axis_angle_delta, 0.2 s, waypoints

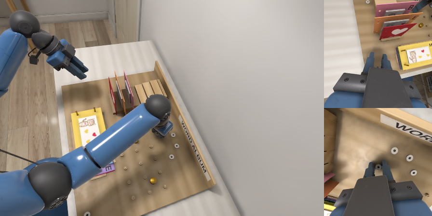R 640 10 24, 18 10 -98, 50 -86 0, 25. L 415 282 124, 54 -20 -82, -34 -94 0, 24. Base. Camera 444 -284 692, 30 49 -82, 93 -34 14

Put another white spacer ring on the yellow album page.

right position: 0.0 0.0 0.0; rotation: 0.76 -0.64 0.08 0.1; gripper: 0.0
base: 0.0 0.0 0.0
